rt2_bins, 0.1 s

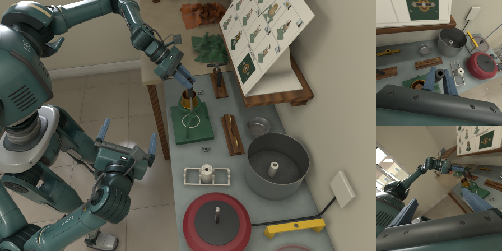R 454 -146 404, -8 98 -16, 91 0 -43, 110. L 570 145 303, 70 -18 -69, -25 -97 0, 19. Base. Camera 679 -549 965, -11 61 -79, 99 11 -6

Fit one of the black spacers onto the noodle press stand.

0 128 128 128 128 128 128 0 128 128 119 128 128 128 255 128 128 128
